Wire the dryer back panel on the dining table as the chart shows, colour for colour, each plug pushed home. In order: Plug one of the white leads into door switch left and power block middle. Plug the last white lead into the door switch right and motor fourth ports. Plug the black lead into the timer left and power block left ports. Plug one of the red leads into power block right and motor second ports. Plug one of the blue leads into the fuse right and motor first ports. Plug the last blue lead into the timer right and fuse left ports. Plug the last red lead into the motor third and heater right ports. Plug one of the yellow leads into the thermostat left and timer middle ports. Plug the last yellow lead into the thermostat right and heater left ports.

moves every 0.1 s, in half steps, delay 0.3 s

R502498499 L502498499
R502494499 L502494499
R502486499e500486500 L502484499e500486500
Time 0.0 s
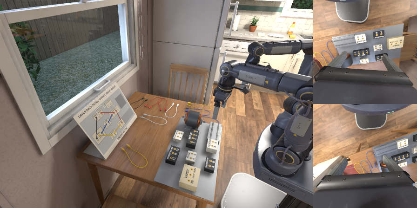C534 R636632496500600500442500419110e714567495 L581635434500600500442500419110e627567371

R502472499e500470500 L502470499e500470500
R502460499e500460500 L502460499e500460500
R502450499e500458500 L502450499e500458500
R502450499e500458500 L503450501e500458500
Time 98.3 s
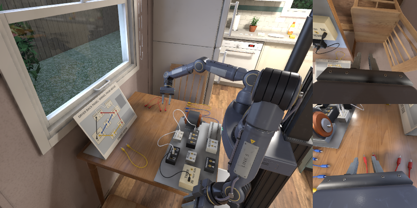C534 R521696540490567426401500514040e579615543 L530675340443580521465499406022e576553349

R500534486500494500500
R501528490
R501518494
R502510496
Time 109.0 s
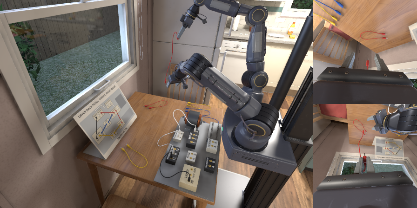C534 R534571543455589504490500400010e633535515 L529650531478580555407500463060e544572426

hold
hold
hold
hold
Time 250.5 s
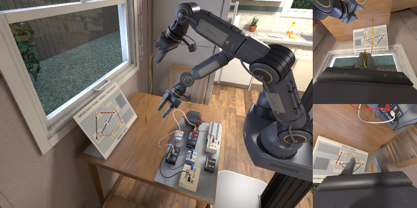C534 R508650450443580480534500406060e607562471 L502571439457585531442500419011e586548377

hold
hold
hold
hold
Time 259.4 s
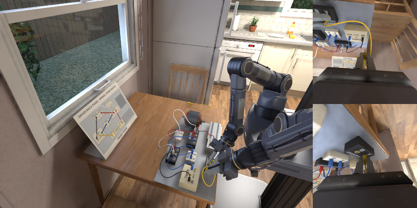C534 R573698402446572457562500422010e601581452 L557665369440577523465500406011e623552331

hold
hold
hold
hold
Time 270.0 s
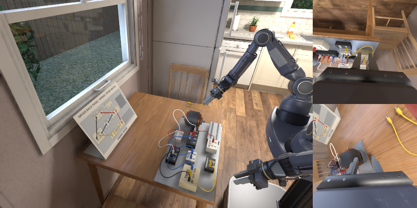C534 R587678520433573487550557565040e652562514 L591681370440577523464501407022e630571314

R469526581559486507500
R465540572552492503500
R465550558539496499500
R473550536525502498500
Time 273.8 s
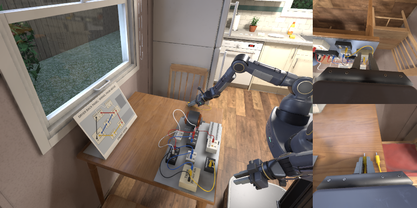C534 R567706554426564521528501596010e629598510 L591681370440577523464501407022e630571314

R502414496481526503500
R502416496472534504500
R503418498467538507500
R506418498463540509500
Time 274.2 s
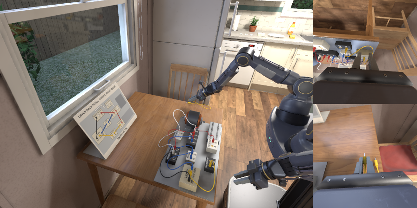C534 R568692554427564523534504594010e632586508 L591681370440577523464501407022e630571314

R505418497463540509500
R504422495465538508500 L502496506
R504422495463538509500 L500494519500502500538
R504418495461538510500 L497490547500508500500
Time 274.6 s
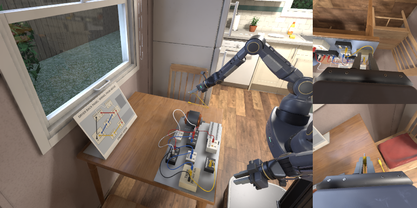C534 R568673553431567527557528577010e642569510 L591681370440577523464501407022e630571314

R504422495461536510500 L492484574501514497500
R503420493460536509500 L490480596502518496500
R504422491460536509500e547472503 L491476605502520496500
R505420490460538509500 L492476607504522495500
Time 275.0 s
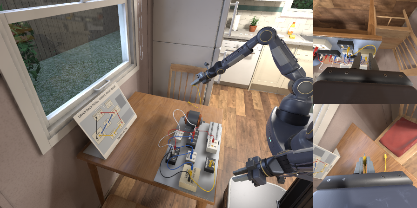C534 R569656552435570527573550546010e657558514 L590680375441577525462501408030e625570316

R504420488461538506500 L490476608506522494500e459484566
R505422485462536503500 L492476610507524493500e467486564
R506422484463538505500 L492476610507526493500e473484565
R508420483463540505500 L492476610507526493500e476482567
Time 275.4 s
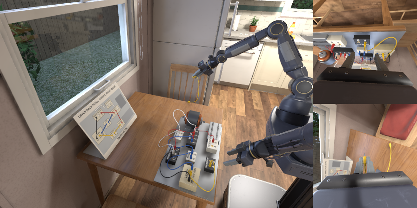C534 R570636550438575523577564501010e670550514 L587675401449578536447505416060e610566334

R507424481462538503500 L492476607508524490500e481484567
R508424479463540502500 L493476604508524490500
R509424477463542502500 L492474607506526491500
R509422473465542501500 L492476607507524493500
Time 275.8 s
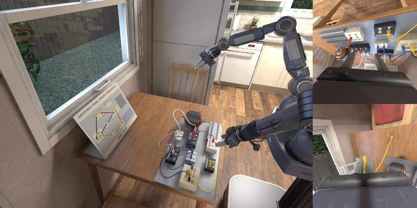C534 R571621547441579519571561465010e674546510 L585670422460578548434511426060e606563346

R509424473464542499500 L492474610507524493500
R510424470464542499500 L492476607506522494500
R512424471466544498500 L491474605505522497500
R511424469468544499500 L491474605505520497500
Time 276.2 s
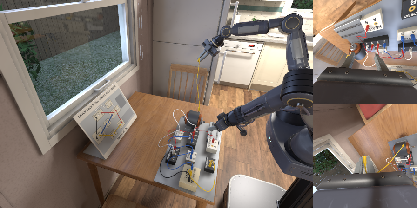C534 R572605542445583514553547430010e676542506 L583665446475578558422520440060e603559363

R510428467468544499500 L490476604502518499500
R510428467470544498500 L490476604499514503500
R510430470472542497500 L487476603497510507500
R507444474477534498500 L484478602491504513500
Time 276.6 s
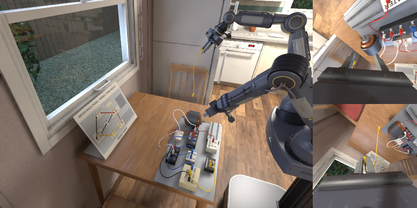C534 R574588535450586509526525407010e677540502 L580660470489576564415525455060e605556384

R507462481485524498500 L483478603488500519500
R506482491493512500500 L484476598491498523500
L482476594491496523500e579530609
R501498497500500500500 L485482573493496519500
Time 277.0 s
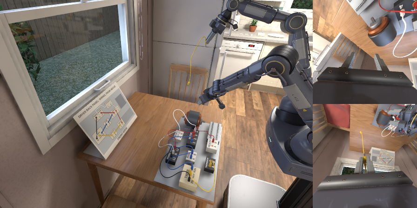C534 R576573529454589506496504400010e674540498 L576656494490578562410520461060e614557409

L492486550496498512500
L494494520497498507500
L499498503
L501498497501500502500
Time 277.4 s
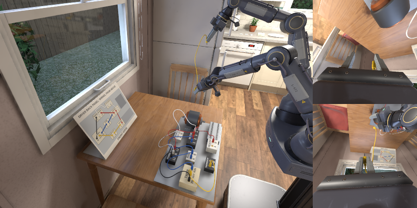C534 R576571529455589505490501400010e673540498 L573651514478580556409503459060e629562431

hold
hold
hold
L501498494
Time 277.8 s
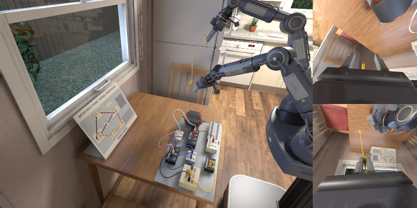C534 R576571529455589505491501400010e673540498 L572650517475580554409500458060e632564434

R501498494 L500498493
hold
hold
hold
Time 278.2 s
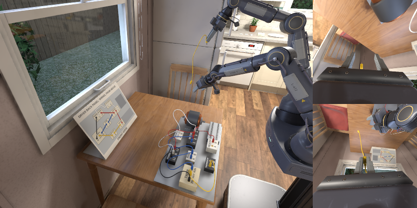C534 R576572529455589505491501400010e673540498 L572650517475580554409500459060e632563434

hold
hold
hold
hold
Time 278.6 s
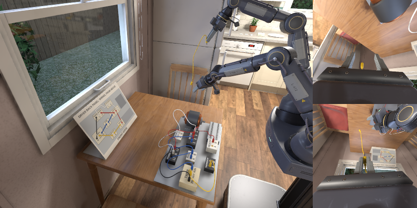C534 R576572528455589505491501400010e673540498 L572650517475580555409500459060e631563434

hold
hold
hold
hold
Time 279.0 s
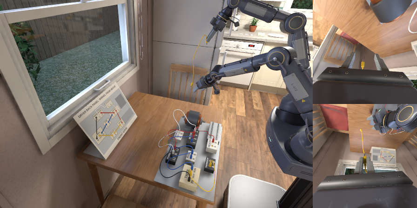C534 R576572528455589505491501400010e673540498 L572650517475580554409500459060e631563434

hold
hold
hold
hold
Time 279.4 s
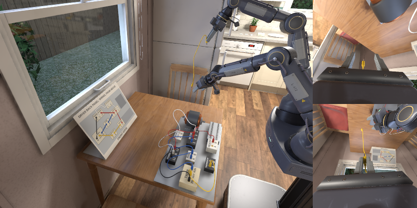C534 R576572528455589505491501400010e673540498 L572650517475580554409500459060e631563434

hold
hold
hold
hold
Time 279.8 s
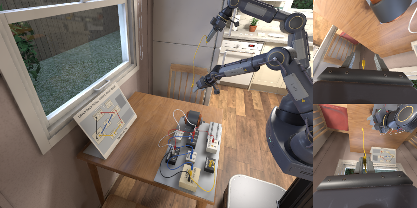C534 R576572528455589505491501400010e673540498 L572650517475580554409500459060e631563434

hold
hold
hold
hold
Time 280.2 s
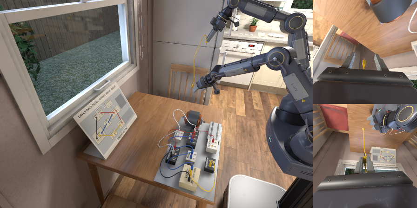C534 R576572528455589505491501400010e673540498 L572650517475580554409500459060e631563434

hold
hold
hold
hold
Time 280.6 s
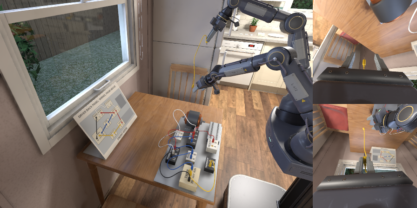C534 R576572528455589505491501400010e673540498 L572650517475580554409500459060e631563434

hold
hold
hold
hold
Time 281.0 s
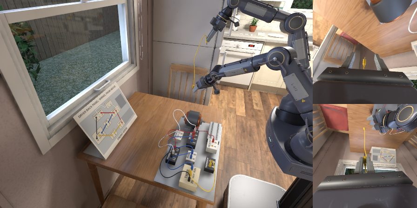C534 R576572528455589505491501400010e673540498 L572650517475580554409500459060e631563434

hold
hold
hold
hold
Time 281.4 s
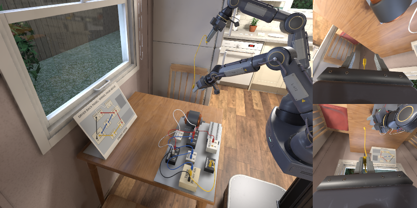C534 R576572528455589505491501400010e673540498 L572650517475580554409500459060e631563434

hold
hold
hold
hold
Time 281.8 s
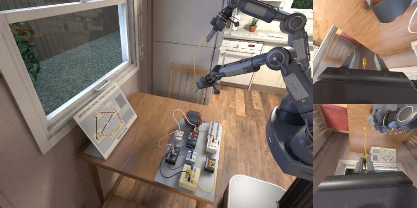C534 R576572528455589505491501400010e673540498 L572650517475580554409500459060e631563434

hold
hold
hold
hold
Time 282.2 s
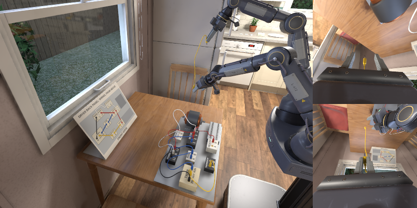C534 R576572528455589505491501400010e673540498 L572650517475580554409500459060e631563434

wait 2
L498500504507500503469
L491500513512500507500
L485500521514500510500
L485498529515500509500
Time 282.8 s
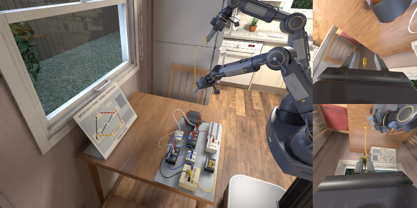C534 R576572528455589505491501400010e673540498 L572650517475580555409500459060e631563434

L485496529
L488494526
L492496521501500502500
L494496513
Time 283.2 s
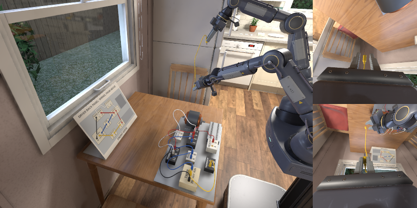C534 R576572528455589505491501400010e673540498 L569651522470572562409498458029e627566433

hold
hold
hold
L501498497500500500471
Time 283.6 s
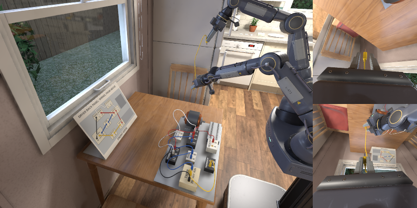C534 R576572528455589505491501400010e673540498 L567650527469572563409498458029e627570436

hold
hold
hold
hold
hold
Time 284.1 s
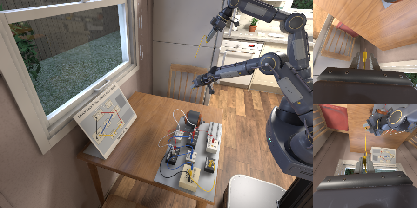C534 R576572528455589505491501400010e673540498 L567650527469572563409498458029e627570436

hold
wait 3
R500514486498498501500 L502494492
R498536475499496503500 L502490485500498500500
R497562462499492503500 L504480462499494498500
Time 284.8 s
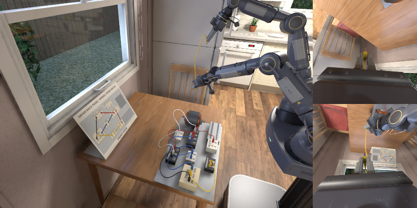C534 R576572528455589505491501400010e673540498 L567650527469572563409498458011e627570436

R498580452498490504500 L505468437498490497500
R498590444499488506500 L507466417498488497500
R498590442499488506500 L506470406498486497500
R497590440498488504500 L508478400498486497500
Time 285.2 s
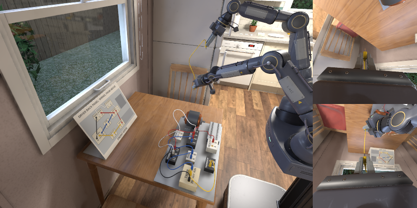C534 R575580524454589503494500400010e677539498 L567648523469572562410498456011e628566434

R498588437499488506500 L508486398497486495500
R502584432499488506500 L508492398497486495500
R504582429499488506500 L510496396496486498500
R507580425499488506500 L507498396496486498500
